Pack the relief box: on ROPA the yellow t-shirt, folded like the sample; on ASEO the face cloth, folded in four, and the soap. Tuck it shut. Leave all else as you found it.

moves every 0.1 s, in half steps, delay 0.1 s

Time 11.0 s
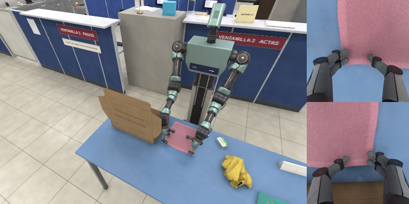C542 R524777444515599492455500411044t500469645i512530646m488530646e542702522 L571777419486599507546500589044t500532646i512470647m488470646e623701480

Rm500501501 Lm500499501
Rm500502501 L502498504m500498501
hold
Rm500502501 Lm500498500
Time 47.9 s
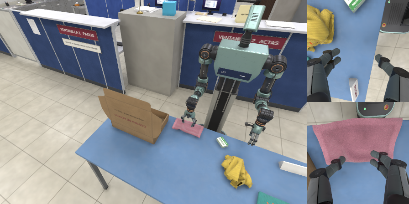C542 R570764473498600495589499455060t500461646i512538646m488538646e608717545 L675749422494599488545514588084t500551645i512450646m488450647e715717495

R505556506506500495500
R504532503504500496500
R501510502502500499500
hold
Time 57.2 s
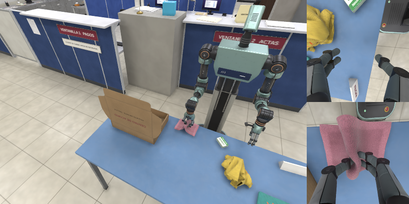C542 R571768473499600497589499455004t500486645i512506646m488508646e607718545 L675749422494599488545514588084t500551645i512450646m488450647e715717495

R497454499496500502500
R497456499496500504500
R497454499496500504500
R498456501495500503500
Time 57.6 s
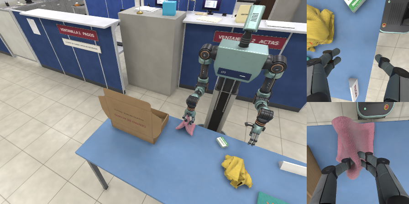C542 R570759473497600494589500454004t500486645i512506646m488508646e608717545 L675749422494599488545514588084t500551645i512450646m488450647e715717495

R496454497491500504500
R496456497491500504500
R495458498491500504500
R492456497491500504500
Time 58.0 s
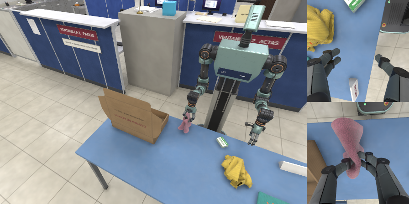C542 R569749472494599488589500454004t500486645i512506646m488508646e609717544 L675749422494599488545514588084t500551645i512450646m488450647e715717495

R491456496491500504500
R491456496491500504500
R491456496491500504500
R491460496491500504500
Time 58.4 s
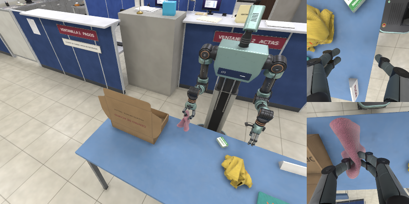C542 R567740471491598482589500455004t500486645i512506646m488508646e608717544 L675749422494599488545514588084t500551645i512450646m488450647e715717495

R494474496
hold
hold
hold
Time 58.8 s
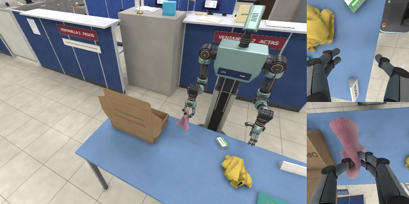C542 R566736470489597479589500455004t500486645i512506646m488508646e606717543 L675749422494599488545514588084t500551645i512450646m488450647e715717495

hold
hold
hold
hold
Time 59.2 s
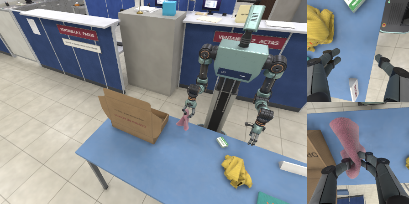C542 R566736470489597479589500455004t500486645i512506646m488508646e606717543 L675749422494599488545514588084t500551645i512450646m488450647e715717495

hold
hold
hold
hold
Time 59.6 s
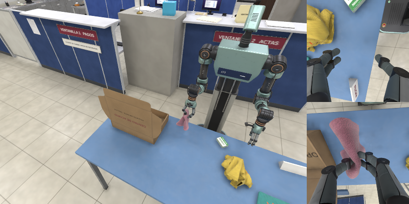C542 R566736470489597479589500454004t500486645i512506646m488508646e606717543 L675749422494599488545514588084t500551645i512450646m488450647e715717495

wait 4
R499494503496512497500 L498502501500508500500t500499500i500501500
R498490501493524495500 L496504500502514499500t500491500i500507500m500506500
R497490499491530491500 L493506499501516497500t500497500i500503500m500503500
R497490499491532491500 L493506499501516497500t500489500i500508500m500508500
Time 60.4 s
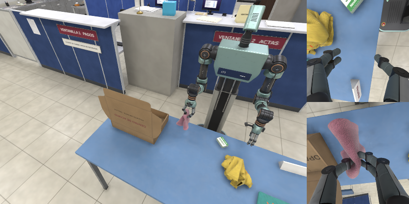C542 R566735470490597477583496445004t500486645i512506646m488508646e605717543 L675750422493599489551513585077t500547645i512453646m488452647e715717495

R496488500489530492500 L492506502501518497500t500502500i500499500m500500499
R498488501489530492500 L494506501503518496500i500499500m500499500
R498488501491532491500 L494506501504518498500
R498490501491530491500 L495506498502516499500
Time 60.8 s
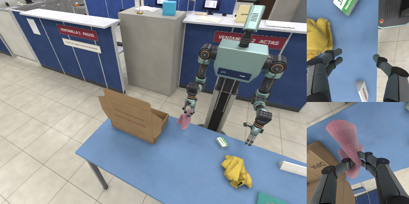C542 R565733469490596472568486428003t500487644i512506646m488508646e602718546 L673752422495599491561510578075t500547646i512454646m488454646e712718494

R499490498491530491500 L495506498501516497500
R497490499491532491500 L493506499501516497500
R497488499491532491500 L494506501501518497500
R498488501491530491500 L494506501502518499500
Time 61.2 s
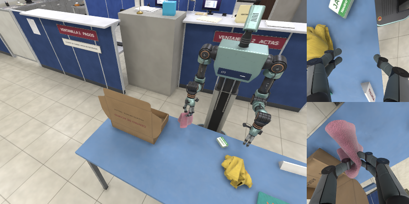C542 R564731468489594469549477416003t500487644i512506646m488508646e600718547 L672753421495600493571508570077t500548645i512454646m488453647e709718493

R498488501491530491500 L493506499502516499500
R498488501489530492500 L493506499501516497500
R497490499489530492500 L493506499501516497500
R497490499491530491500 L494506501501518497500
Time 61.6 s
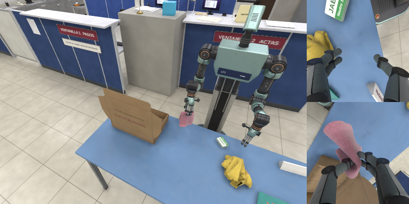C542 R564729468488593465528469409003t500487644i512506646m488508646e599718549 L670755421496600495579506561077t500548645i512454646m488453647e707718493

R497488499492532493500 L496506500502518499500
R500488500492532493500 L495508498504518498500
R500490500491530491500 L495506498503516496500
R498490501491530491500 L493506499501516497500
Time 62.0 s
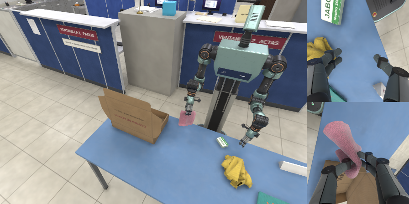C542 R563727467485591462505462408003t500487644i512506646m488508646e600718549 L669757420497600497586504550077t500548645i512454646m488453647e705718491

R498488501491532491500 L494506501501516497500
R498488501491530491500 L494506501502516499500
R499488498491530491500 L494506501502518499500
R497490499491532491500 L493506499501518497500
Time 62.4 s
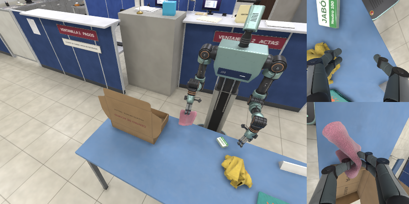C542 R562725467482590460482457412003t500487644i512506646m488508646e601718549 L667758420498600499592502539077t500548645i512454646m488453647e703717491

R499490498492530493500 L495506498501516497500
R498490501492528493500 L493506499502516499500
R500492500494518496500 L496502502502510499500
hold
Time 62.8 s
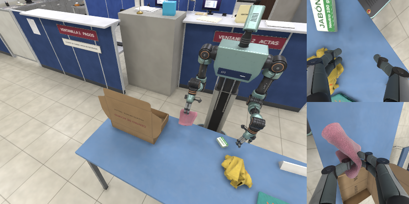C542 R561723466479588458461453421003t500487644i512506646m488508646e604718548 L665760420500600500596500528077t500548645i512454646m488453647e700717490

hold
hold
hold
hold
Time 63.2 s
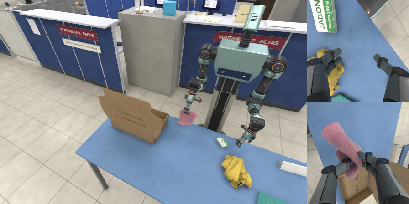C542 R561723466478588458460453421003t500487644i512506646m488508646e605718548 L665760420500600500596500527077t500548645i512454646m488453647e700717490

L503500501
hold
hold
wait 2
B500493500
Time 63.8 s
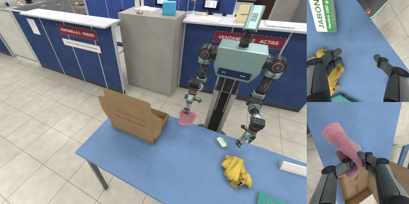C542 R562723466478588458461453421003t500487644i512506646m488508646e605718548 L666760420500600500596500528077t500548645i512454646m488453647e700717490

B500480500
B500464500
B500452500
B500445499
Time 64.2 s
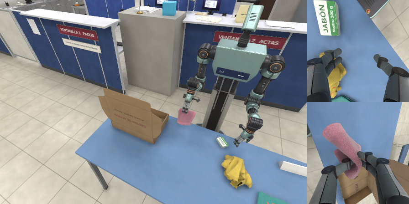C542 R557722469478588458461453421003t500487644i512506646m488508646e598718551 L660761422499600501596500528077t500548645i512454646m488453647e693717493

R495500507499500498500 B500445499
B500454500
R510496497 B500467500
B500485500
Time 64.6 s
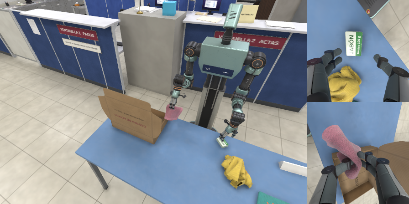C542 R533723481479588458460453421003t500487644i512506646m488508646e578718562 L637760434501600500596499527077t500548645i512454646m488453647e673717503

hold
hold
hold
hold
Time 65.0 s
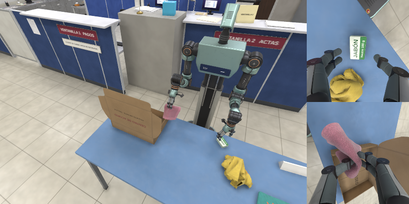C542 R532723482479588458460453421003t500487644i512506646m488508646e575718563 L636760435500600500596500527077t500548645i512453646m488453647e670717505

hold
hold
hold
hold
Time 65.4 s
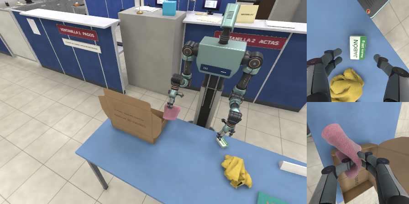C542 R531723482479588458460453421003t500487644i512506646m488508646e574718563 L635760435500600500596500527077t500548645i512453646m488453647e670717505

hold
hold
hold
hold
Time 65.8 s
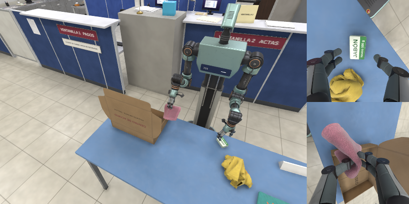C542 R531723482478588458460453421003t500487644i512506646m488508646e574718563 L635760435500600500596500527077t500548645i512453646m488453647e670717505

hold
hold
hold
hold
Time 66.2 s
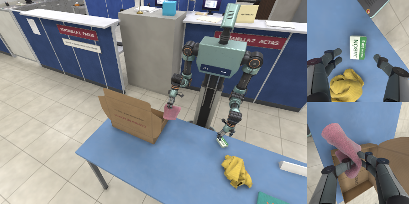C542 R531723482479588458460453421003t500487644i512506646m488508646e574718563 L635760435500600500596500527077t500548645i512453646m488453647e670717505

hold
hold
hold
L501514502
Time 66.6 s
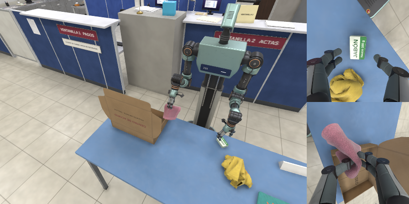C542 R531723482478588458460453421003t500487644i512506646m488508646e574718563 L635760435500600500596500527077t500548645i512453646m488453647e670717505

L501532502
L501540502
L501538502
L501536502
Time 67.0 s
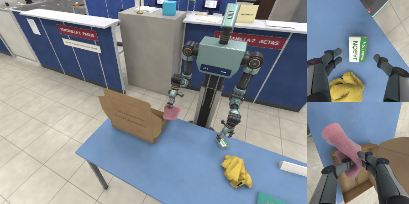C542 R531723482479588458460453421003t500487644i512506646m488508646e574718563 L635766435500600501596500527077t500548645i512453646m488453647e670717506

L499536503
L499538503
L501536502
L501522502498500501500
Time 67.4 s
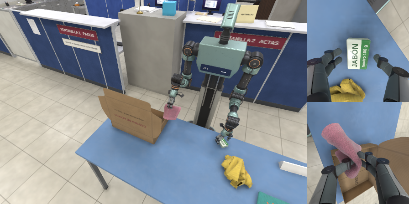C542 R531723482478588458460453421003t500487644i512506646m488508646e574718563 L635774435500600501596500527077t500548645i512453646m488453647e671717506

hold
hold
hold
hold
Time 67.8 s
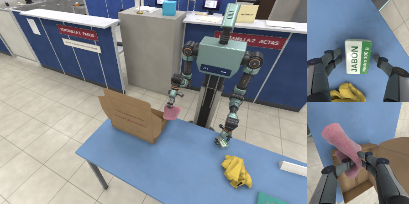C542 R531723482478588458460453421003t500487644i512506646m488508646e574718563 L635777435500600500596500527077t500548645i512453646m488453647e671717506

Lt500492500i500508500m500507500
Lt500488500i500512500m500512500
Lt500489500i500512500m500512500
Lt500489500i500512500m500512500
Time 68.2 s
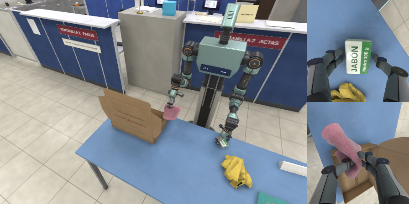C542 R531723482479588458460453421003t500487644i512506646m488508646e574718563 L635777435500600500596500527066t500542646i512459647m488458647e671717506

Lt500489500i500511500m500512500
Lt500497500i500502500m500502500
Lt500492498i500505499m500504499
Lt500487497i500509498m500508498
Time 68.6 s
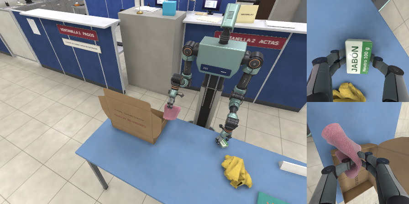C542 R531723482478588458460453421003t500487644i512506646m488508646e574718563 L635777435500600500596500527051t500534646i512466647m488466647e671717506

Lt500487497
Lt500485497i500512498m500511498
hold
hold
Lt500486497m500511498
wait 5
L500468500
L502440499500498500500
L502432499498492501500
L501440502498484501500
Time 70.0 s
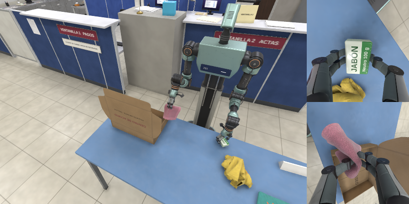C542 R531723482478588458460453421003t500487644i512506646m488508646e574718563 L635771435500600500596500528050t500534646i512467647m488467647e671717506

L501448502499478503500
L503456501497474504500
L504460500496472504500
L503462501497470504500
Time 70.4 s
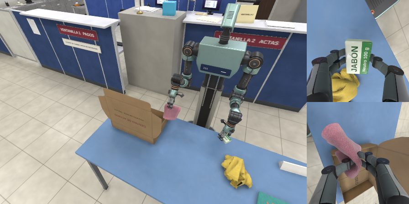C542 R531723482479588458460453421003t500487644i512506646m488508646e574718563 L635760435498600498591503542050t500534646i512467647m488467647e671717506

L502462499497470504500
L504464498497470504500
L504468500497472504500
L504472500496472504500
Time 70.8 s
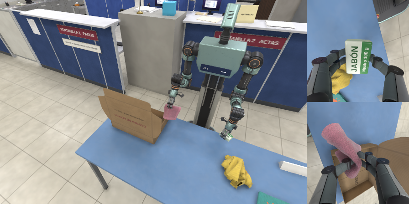C542 R531723482478588458460453421003t500487644i512506646m488508646e574718563 L636753434496600495579506561050t500534646i512467647m488467647e671717506

L504474500496470504500
L504478500497470504500
L504480498497472504500
L505484497497472504500
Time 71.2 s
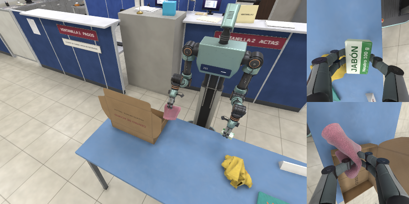C542 R531723482478588458460453421003t500487644i512506646m488508646e574718563 L636747434494599492564510576050t500534646i512467647m488467647e672717506

L505488497497472504500
L506494499497474504500
L503496501496484502500
L501496502498494501500
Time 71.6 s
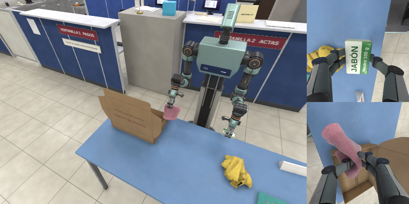C542 R531723482479588458460453421003t500487644i512506646m488508646e574718563 L637745433494599489547513587050t500534646i512467647m488467647e673717506

hold
hold
hold
hold
B500497500
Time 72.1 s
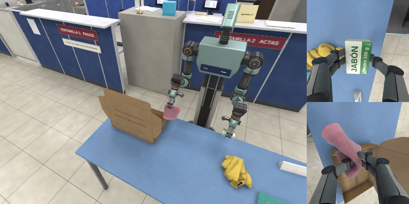C542 R531723482478588458460453421003t500487644i512506646m488508646e574718563 L637745433494599488545514588050t500534646i512467647m488467647e673717506

B501490500
B502479500
B503469500
B504459499
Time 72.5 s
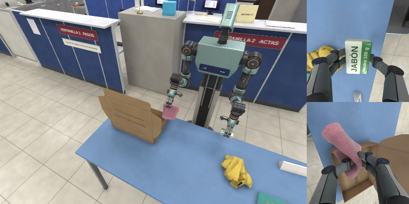C542 R527722484478588458461453421003t500487644i512506646m488508646e570718565 L633745435493599488545514588050t500534646i512467647m488467647e669717508

B505451499
B506444499
B506437500
L499498503 B506435500
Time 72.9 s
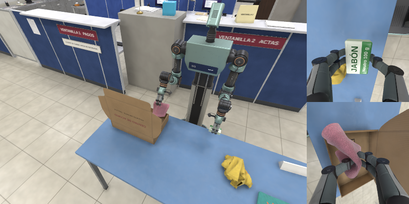C542 R505723492478588458460453421003t500487644i512506646m488508646e551718573 L611745443494599488545514588050t500534646i512467647m488467647e650717515

B506431499
B507432499
B507433499
B506435499
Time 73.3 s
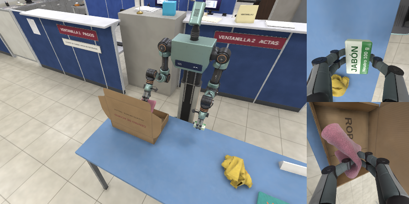C542 R478723503478588458460453421003t500487644i512506646m488508646e525718583 L584745454494599488545514588050t500534646i512467647m488467647e624717526

B506439499
B506444500
B505452500
B503460500
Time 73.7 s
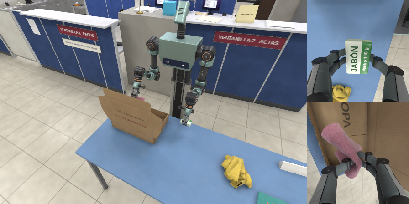C542 R454723513479588458460453421003t500487644i512506646m488508646e500718593 L560745463494599488546514588050t500534646i512467647m488467647e599717535

B503469499
B502480499
B501490500
hold
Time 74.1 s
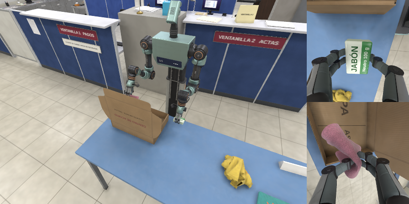C542 R442723518478588458460453422003t500487644i512506646m488508646e487718598 L548745468494599488546514588050t500534646i512467647m488467647e586717540

hold
hold
hold
hold
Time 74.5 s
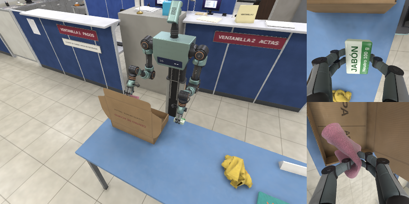C542 R444723517478588458460453421003t500487644i512506646m488508646e486718598 L549745467493599488546514588050t500534646i512467647m488467647e585717541

hold
hold
hold
hold
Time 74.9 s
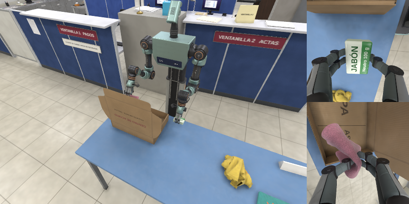C542 R443723517478588458460453421003t500487644i512506646m488508646e486718598 L549745468494599488546514588050t500534646i512467647m488467647e585717541

hold
hold
hold
hold
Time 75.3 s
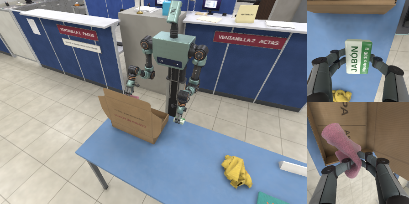C542 R443723517478588458460453421003t500487644i512506646m488508646e486718598 L549745467494599488546514588050t500534646i512467647m488467647e585717541

hold
hold
hold
hold
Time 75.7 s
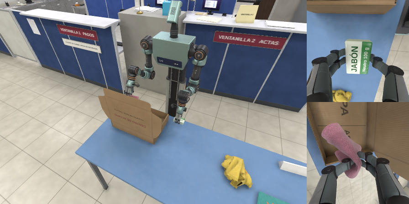C542 R443723517478588458460453421003t500487644i512506646m488508646e486718598 L549745467494599488546514588050t500534646i512467647m488467647e585717541

hold
hold
hold
hold
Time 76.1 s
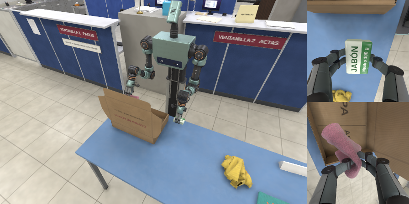C542 R443723517478588458460453421003t500487644i512506646m488508646e486718598 L549745467494599488546514588050t500534646i512467647m488467647e585717541

hold
B493500500
B480500500
B468500500
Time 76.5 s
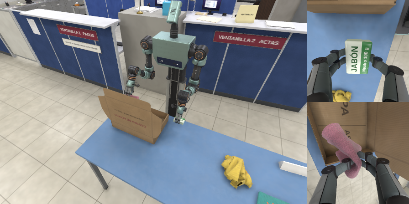C542 R443723518478588459460453421003t500487644i512506646m488508646e487718599 L549746468494599488546513588050t500534646i512467647m488467647e586717541

B468500500
B478500500
hold
hold
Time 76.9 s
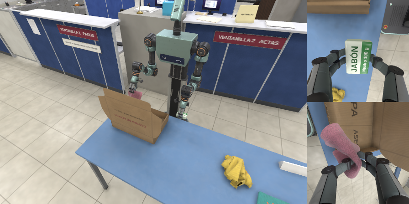C542 R451722532478588457460452422003t500487644i512506646m488508646e492718610 L556744482493599487545515588050t500534646i512467647m488467647e591717552

hold
hold
hold
hold
